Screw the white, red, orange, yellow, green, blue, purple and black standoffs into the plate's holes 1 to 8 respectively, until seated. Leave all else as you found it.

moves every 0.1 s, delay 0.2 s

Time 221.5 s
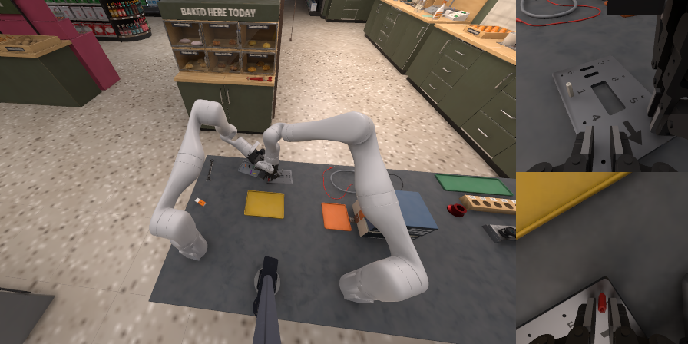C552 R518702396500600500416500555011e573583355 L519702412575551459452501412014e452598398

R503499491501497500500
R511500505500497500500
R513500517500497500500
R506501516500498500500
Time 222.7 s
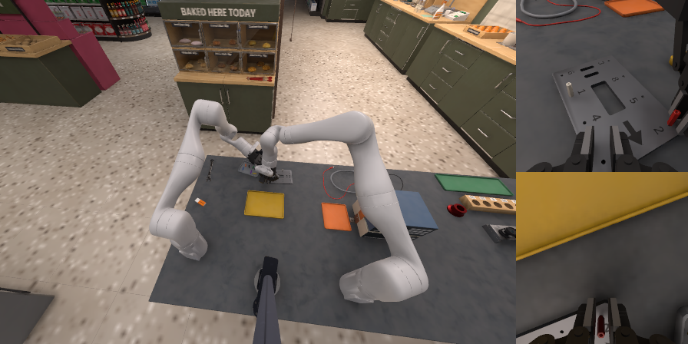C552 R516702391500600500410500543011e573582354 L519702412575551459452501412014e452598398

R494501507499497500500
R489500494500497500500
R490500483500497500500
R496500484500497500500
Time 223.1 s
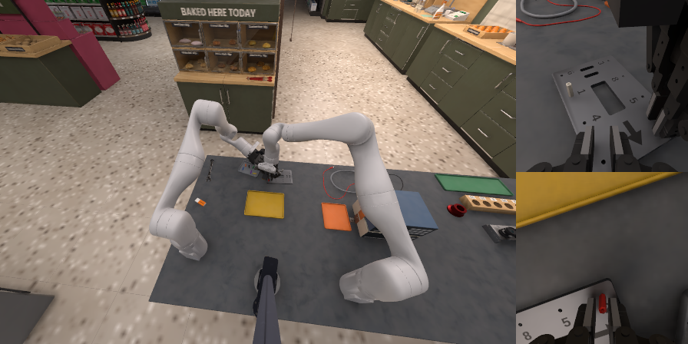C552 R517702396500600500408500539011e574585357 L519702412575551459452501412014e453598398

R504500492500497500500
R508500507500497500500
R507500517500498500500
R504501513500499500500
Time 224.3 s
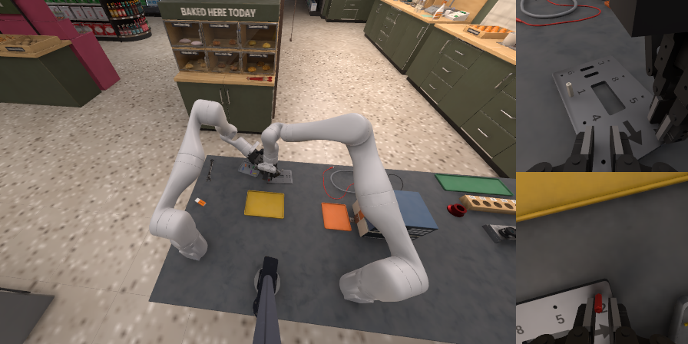C552 R517702396500600500405500531011e574585357 L519702412575551459452501412014e453598398

R505500493500497500500
R510500508500498500500
R508500518500498500500
R501501515500498500500
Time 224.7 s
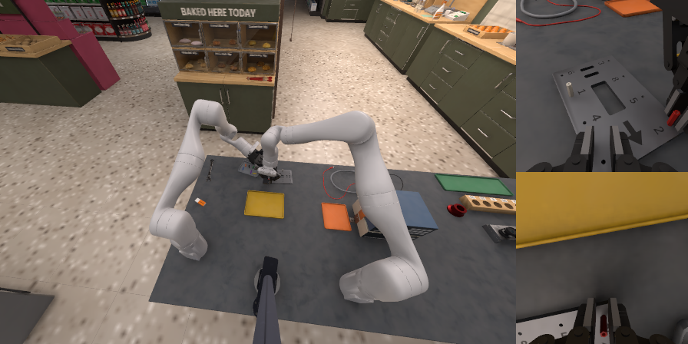C552 R517702391500600500403500526011e574582355 L519702412575551459452501412014e453598398

R494501506500498500500
R489501491499497500500
R493500482500497500500
R499500483500497501500
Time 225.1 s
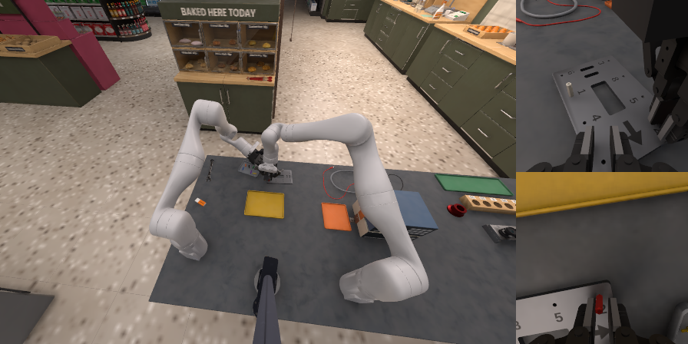C552 R517702396500600500403500523012e575585357 L519702412575551459452501412014e453598398

R506500493500497501500
R509500509500498500500
R506500518500498500500
R500500516499498500500
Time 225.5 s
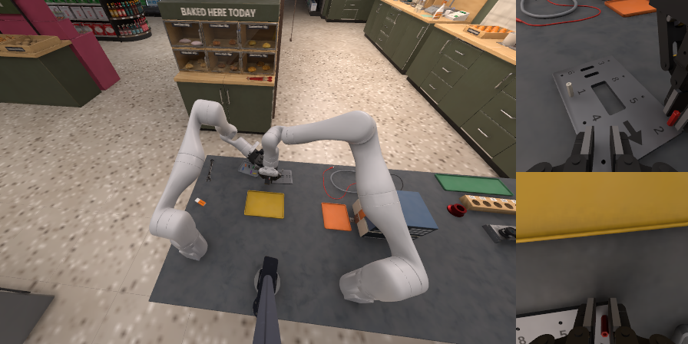C552 R517702391500600500402500519011e576583356 L519702412575551459452501412014e453598398

R493501506500497499500
R490501490500497499500
R494501480500497500500
R500500484500497501500
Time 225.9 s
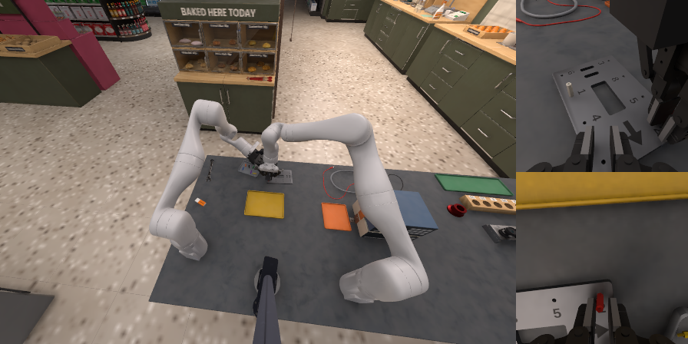C552 R516702396500600500401500515012e575586357 L519702412575551459452501412014e453598398

R506500494500497500500
R509499510
R505499519500498500500
R499501515500497500500
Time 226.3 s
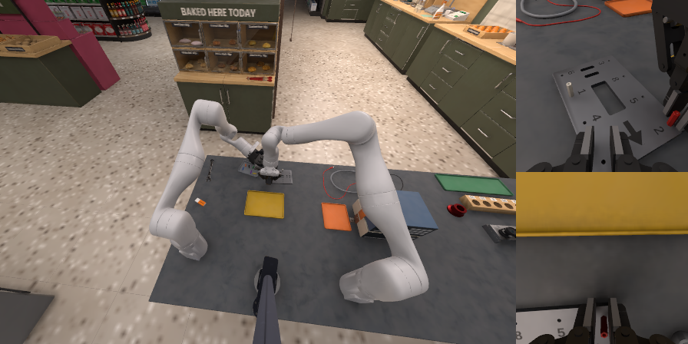C552 R517702391500600500401500510011e576583356 L519702412575551459452501412014e452598398

R493501505
R491501490500498500500
R495500481500497500500
R501500484500497500500
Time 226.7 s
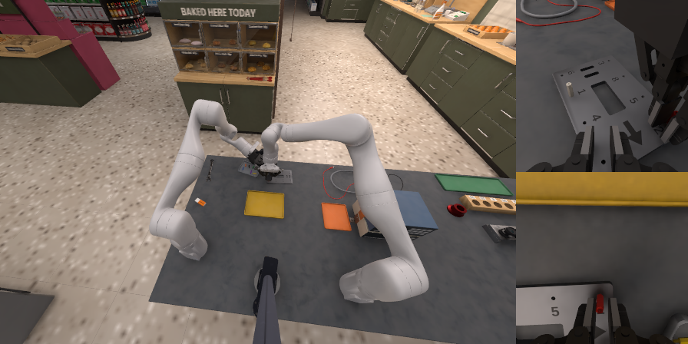C552 R516702396500600500400500507012e576586358 L519702412575551459452501412014e453598398

R507500495500497500500
R508500509500497500500
R504499520500498500500
R497500515500498500500
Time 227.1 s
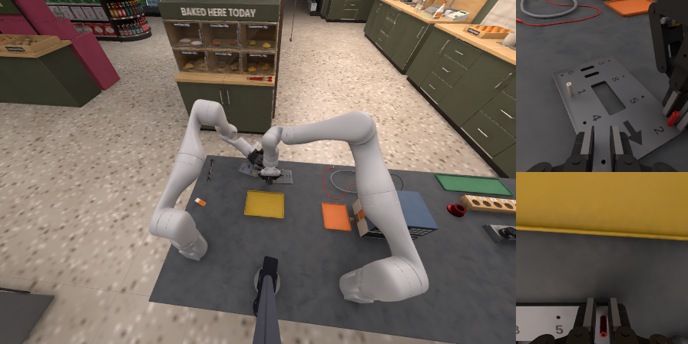C552 R517702391500600500400500502011e576584356 L519702412575551459452501412014e453598398

R492501504500498500500
R492501489500497500500
R497500481500497500500
R502500484500497500500
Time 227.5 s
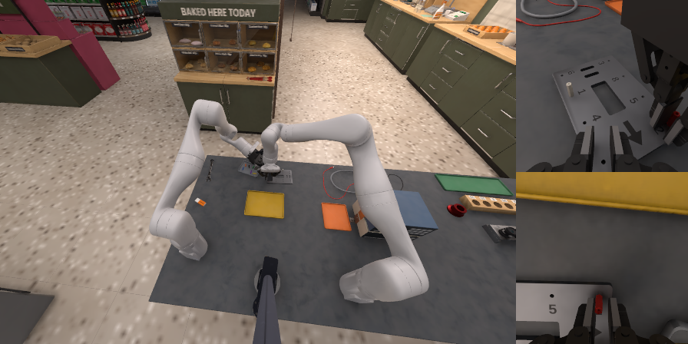C552 R516702396500600500400500499012e576587358 L519702412575551459452501412014e453598398

R507500495500497500500
R507500510
R502499520499498501500
R496500514499497500500
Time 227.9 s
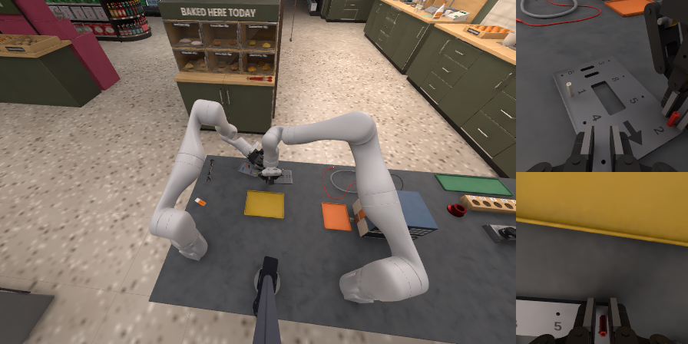C552 R518702391500600501400500495011e577584357 L519702412575551459452501412014e453598398

R492501503500498500500
R492501489500498500500
R499500482501497500500 L497514497
R504500484500497500500
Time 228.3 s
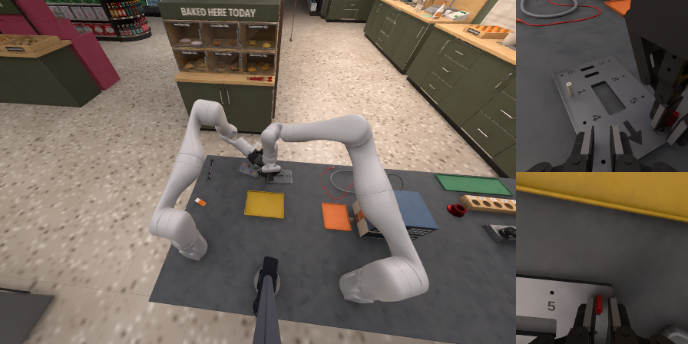C552 R516702395500600500400500491011e576587358 L519702412575551459452501412014e453598398

R508500495499497500500
R507501510499498500500
R499500519500498501500
R495500514500498500500
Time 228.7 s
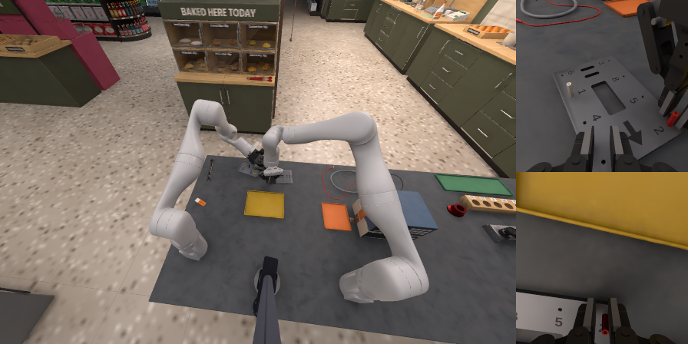C552 R518702391500600500401500487011e578584357 L519702412575551459452501412014e452598398

R491500503500497500500
R493501489501497500500
R501501481501498500500
R505500484500497500500
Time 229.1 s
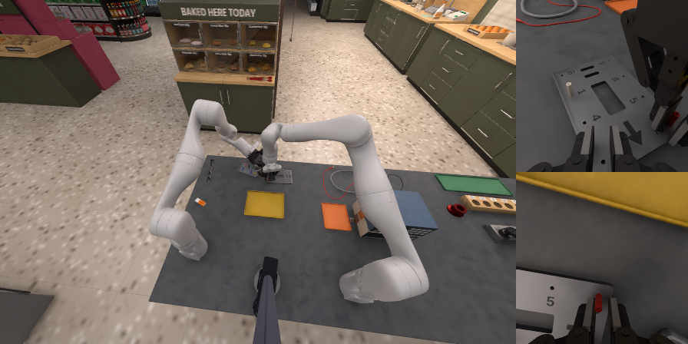C552 R516702396500600500401500483012e577588359 L519702412575551459452501412014e452598398

R508500496499497500500
R504500510500498500500
R497500517500498500500
R496501512
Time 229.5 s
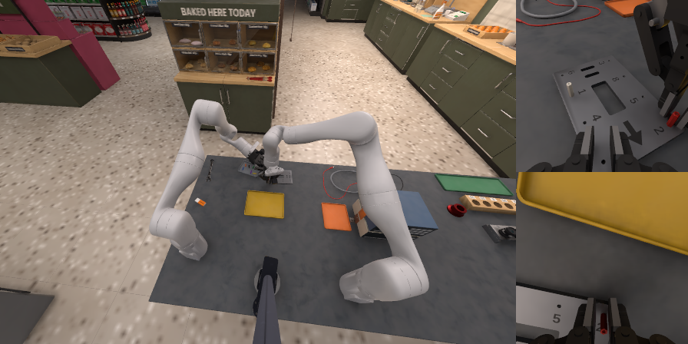C552 R518702392500600500402500479011e579585357 L519702412575551459452501412014e452598398

R499501504
hold
hold
R499499498500505500500
R499499495500509500500
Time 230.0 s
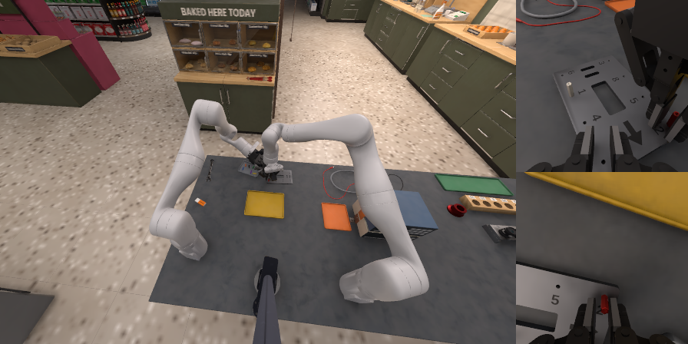C552 R517702396500600500402500478011e577588359 L519702412575551459452501412014e453598398

R500499494500511500500
R501499495500511500500
R500499497500506500500
R499500498
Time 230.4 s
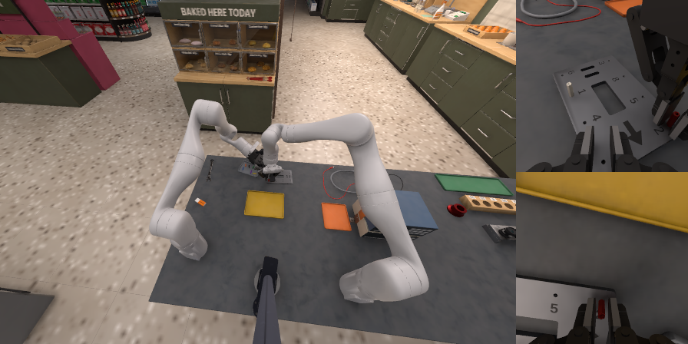C552 R517702394500600500401500489011e577586358 L519702412575551459452501412014e453598398

hold
R501500501500500500489
hold
R500500500
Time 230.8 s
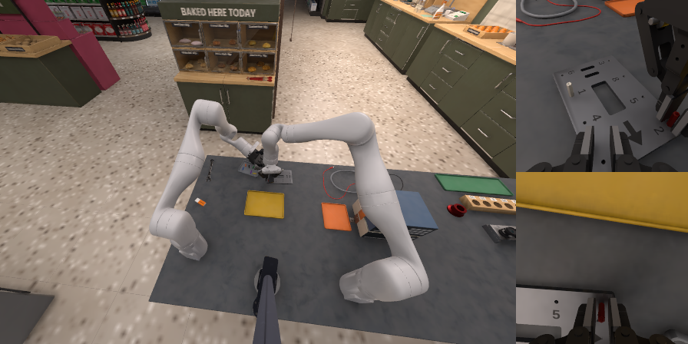C552 R517701393500600500400500495011e577585357 L519702412575551459452501412014e453598398

hold
hold
hold
hold
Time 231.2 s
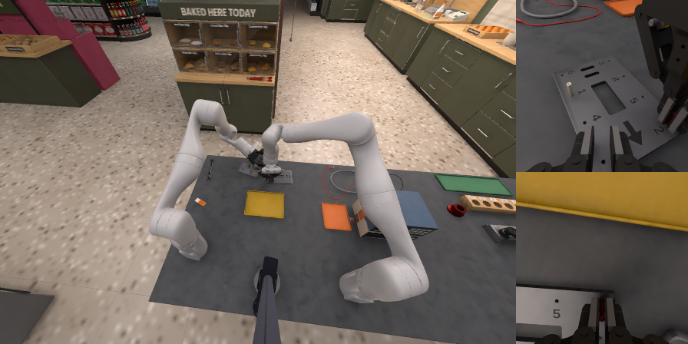C552 R517701394500600500400500495004e577585357 L519702412575551459452501412014e453598398

hold
R500500500500507500500
R500500500500515500500
R500500500500517500500
R500500500500517500500
R500500500500517500500
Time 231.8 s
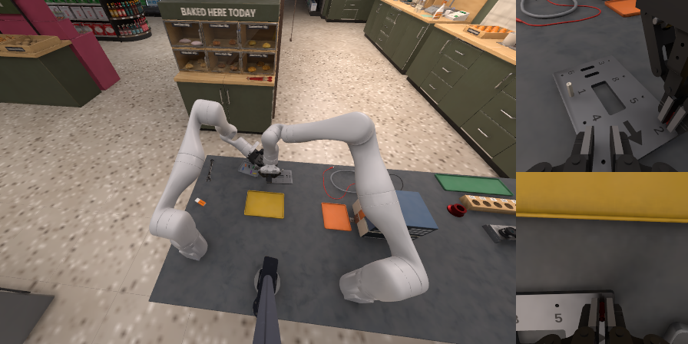C552 R517701393500600500400500509004e576584357 L519702412575551459452501412014e453598398

R500500500500516500500
R500500500500510500500
hold
hold
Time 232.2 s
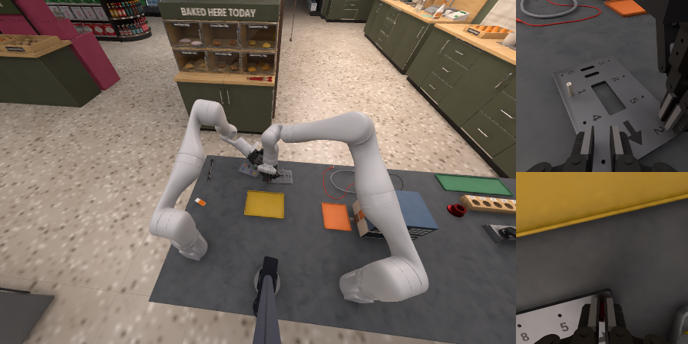C552 R517701393500600500405500532005e574583355 L519702412575551459452501412014e453598398

R500500500500500500510
R500500500500500500508
hold
hold
L497513498
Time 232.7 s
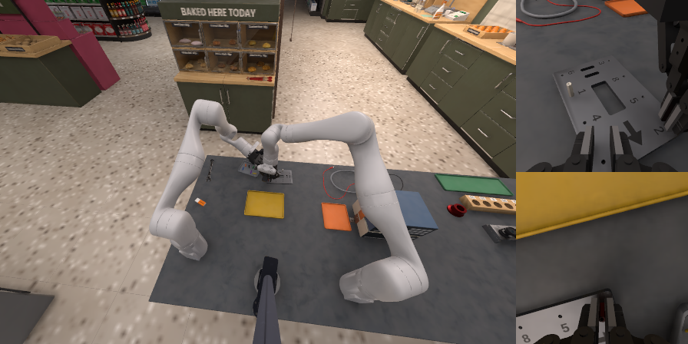C552 R517701393500600500406500533011e574583355 L519702412575551459452501412014e453598398

R500497500 L498511498
R500492500 L498508499
R502486500502503501500 L499501500
R505485499505506502503 L499492501501499502500
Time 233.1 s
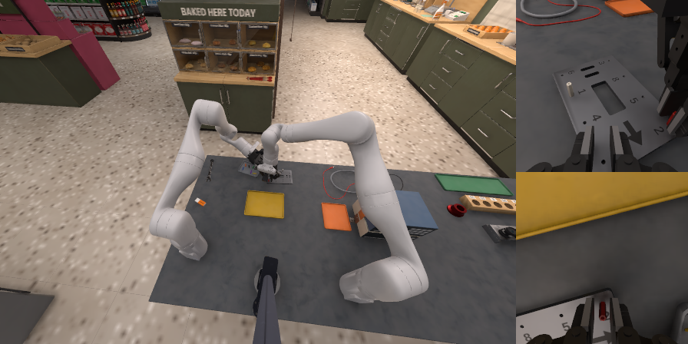C552 R517700393500600500406500533014e574582355 L519702412575551459452500412014e453598398

R507486500508509503500e511475485 L497483502501496502500
R509489499511511504500e509471481 L497478504501492502500
R511491499512513505500 L492485504500486503500
R512492498512513506500 L489491505501481504500
